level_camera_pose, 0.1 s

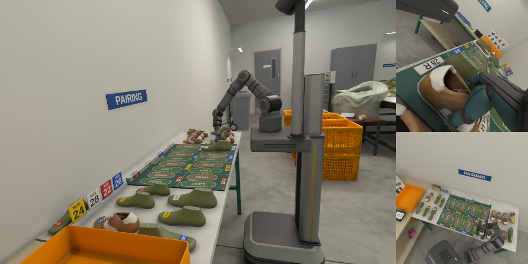R 111 432 1352, 2 100 0, -26 0 -97, 58, tips 13 2 104, 18 71 105, 3 75 105. Base. Camera 464, -2 24 97, 100 9 0
R528608588502600500474500403058t500500500i500500500m500500500 B500500500

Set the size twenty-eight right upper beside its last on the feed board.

R528600588502600500474501403071t500493500i500510500m500508500
